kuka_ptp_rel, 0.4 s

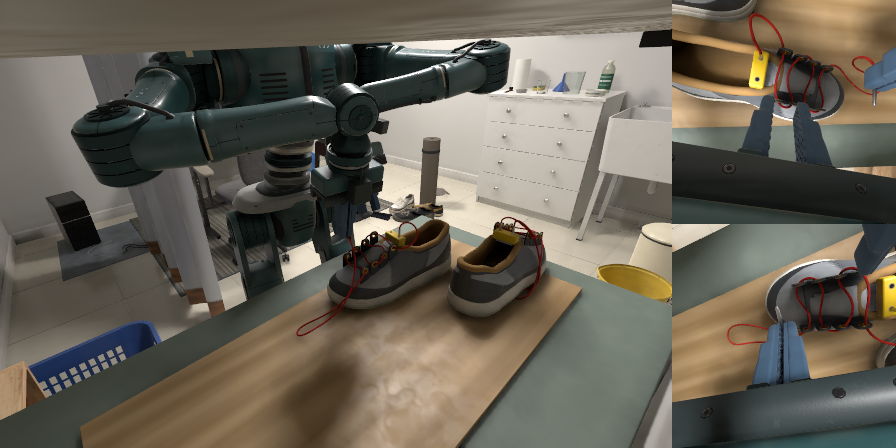R joints 77 28 -83 105 -90 96 77, 380 -70 171, -19 1 -98, 2 100 1, 2. L joints 88 17 -104 134 -129 93 -63, 331 20 173, 49 -5 -87, -6 -100 3, 20. Torso joints 495. Base. Camera 832 -354 447, -77 46 -45, 53 85 -6

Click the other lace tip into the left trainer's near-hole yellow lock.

R: PTP_REL {A1 0.11, A2 -4.79, A3 -0.45, A4 -3.14, A5 -0.41, A6 -0.30, A7 1.64}
R: GRIP(0.0)
L: PTP_REL {A1 -1.91, A2 -10.83, A3 0.41, A4 -6.64, A5 -0.91, A6 5.78, A7 3.88}
